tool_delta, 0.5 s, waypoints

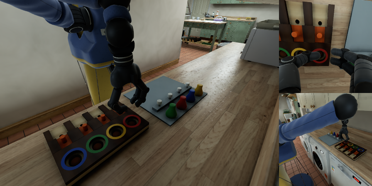R -32 326 405, 8 100 1, 73 -7 68, 28, tips 0 -26 159, 15 24 160, -15 25 160. Camera 1310, 0 54 84, 100 -1 0

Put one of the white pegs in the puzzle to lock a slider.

R475627516500497499501t500500500i500501500m500500500
